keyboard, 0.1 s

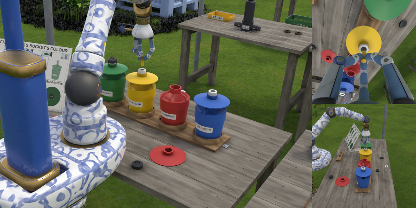R -35 592 1658, 1 100 1, 67 -1 74, 8, tips 0 -12 146, 9 5 145, -11 6 145. Base. Camera 875, 2 44 90, 100 -4 0

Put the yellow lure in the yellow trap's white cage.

> a1 f2 s1 k1 j1
